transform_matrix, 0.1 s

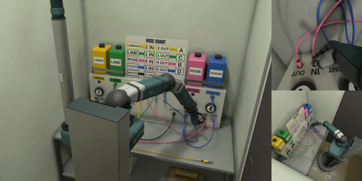R 773 -265 73, 80 -52 -30, -10 37 -92, 0, tips 16 37 124, 16 60 126, 6 45 62. Base. Camera -815 -519 1072, 80 40 -45, 45 -89 1
matrix: -0.586 -0.102 0.804 0.773 -0.773 0.369 -0.516 -0.265 -0.243 -0.924 -0.295 0.073; gripper: 0.000; thumb: 0.016 0.037 0.124; index: 0.016 0.060 0.126; middle: 0.006 0.045 0.062
base: 0.000 0.000 0.000

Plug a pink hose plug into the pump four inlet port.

matrix: -0.582 -0.090 0.808 0.787 -0.774 0.364 -0.518 -0.266 -0.248 -0.927 -0.282 0.077; thumb: 0.021 0.077 0.100; index: 0.025 0.019 0.101; middle: 0.007 0.045 0.063
